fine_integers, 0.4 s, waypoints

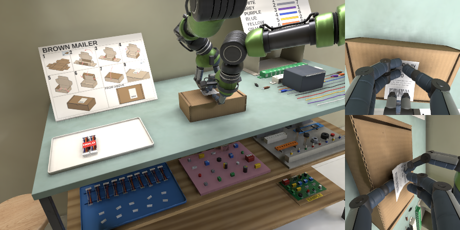R 512 55 91, 83 -7 -56, 55 -5 83, 17, tips 0 -19 145, 12 15 147, -12 15 147. L 570 48 79, 1 0 -100, -8 -100 0, 1, tips 0 8 143, 12 -10 144, -12 -9 145. Base. Camera -229 453 443, 84 -27 -47, -34 -94 -8
51197,5544,9067,16901,15453,8271,1738,0,-1931,14512,1151,1530,14666,-1152,1504,14650,56982,4849,7934,-31382,1324,-114,76,0,847,14266,1152,-958,14414,-1152,-920,14457,0,0,0

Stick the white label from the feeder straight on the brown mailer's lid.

50779,5500,9251,16910,15461,8258,1874,0,-1967,14656,1152,1573,14683,-1152,1615,14628,56672,4897,7162,-31382,1336,49,992,0,1440,14564,1151,-1270,14610,-1151,-1313,14658,5,5,0
